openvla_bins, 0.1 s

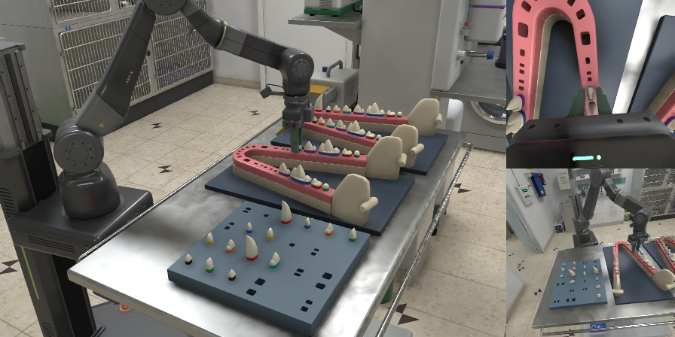R 119 -63 1343, 4 89 45, 33 -44 84, 21. Base. Camera 1494, -5 -89 -45

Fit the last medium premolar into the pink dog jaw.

127 120 123 128 128 128 64 128 128 128
